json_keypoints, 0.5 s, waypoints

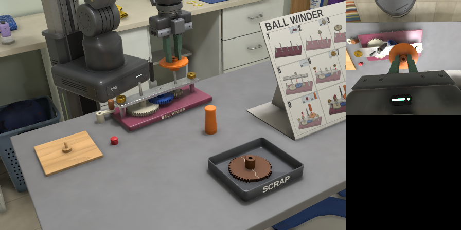R 486 -97 149, 0 0 -100, 30 95 0, 21. Camera 1176 -895 543, -58 65 -48, 77 63 -7
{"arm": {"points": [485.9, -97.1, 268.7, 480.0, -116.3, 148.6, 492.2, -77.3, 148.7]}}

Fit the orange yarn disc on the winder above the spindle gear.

{"arm": {"points": [485.6, -96.7, 255.2, 482.8, -105.9, 135.2, 488.8, -86.8, 135.3]}}
